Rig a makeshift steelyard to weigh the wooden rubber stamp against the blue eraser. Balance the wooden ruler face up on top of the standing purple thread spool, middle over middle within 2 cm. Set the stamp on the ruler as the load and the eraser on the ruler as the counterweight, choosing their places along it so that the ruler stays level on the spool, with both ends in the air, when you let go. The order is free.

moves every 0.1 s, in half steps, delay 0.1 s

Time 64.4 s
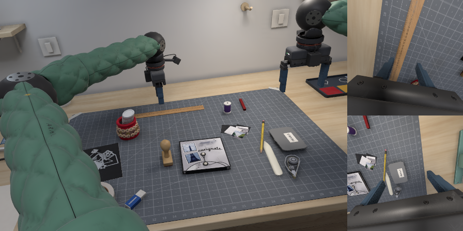C532 R590602437500600500599500511110e700564376 L477628483500600500517500401057e420559368

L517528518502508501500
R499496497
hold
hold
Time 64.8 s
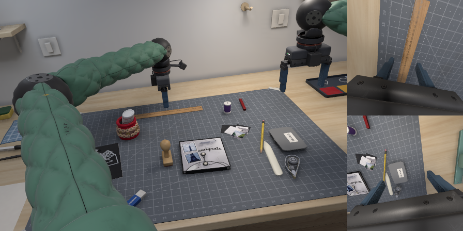C532 R590602437500600500599500511110e700564376 L480633487500600500511500401057e426562372

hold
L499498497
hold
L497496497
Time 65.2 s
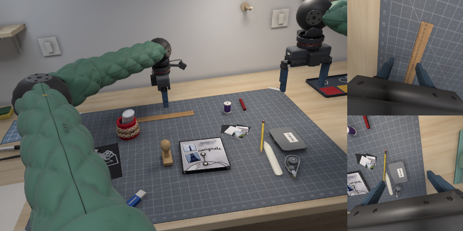C532 R590602437500600500599500511110e700564376 L480633487500600500511500401057e426562372

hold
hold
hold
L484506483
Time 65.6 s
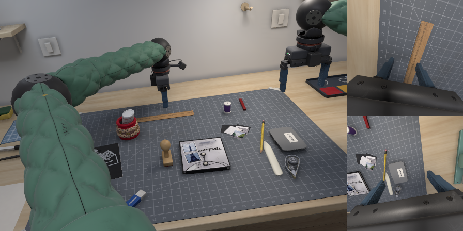C532 R590602437500600500599500511110e700564376 L480633487500600500511500401057e425562372

L468518469501500498500
L459524462
L459524462
L464524468
